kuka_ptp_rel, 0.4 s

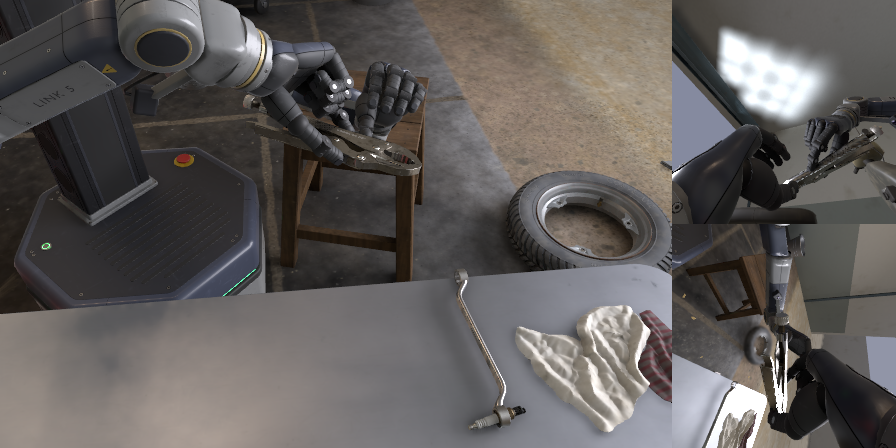R joints 28 67 -61 83 85 -70 -90, 570 -12 727, 62 24 -74, -45 89 -9, 28, tips 15 17 124, 14 74 125, 6 45 63, -10 43 56, -22 42 51. L joints -42 44 99 64 82 -101 -93, 558 68 706, 51 -86 9, -18 -21 -96, 30, tips 15 -24 125, 21 -69 125, 4 -69 125, -12 -70 122, -28 -72 109. Torso joints 280. Camera 896 -406 1103, -46 54 -71, 77 64 -1

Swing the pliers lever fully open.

R: PTP_REL {A1 0.04, A2 -0.01, A3 0.01, A4 0.10, A5 -0.02, A6 -0.01, A7 0.05}
R: GRIP(12.8)
L: PTP_REL {A1 7.95, A2 1.58, A3 -4.08, A4 -13.59, A5 1.18, A6 -4.37, A7 -6.62}
L: GRIP(29.6)
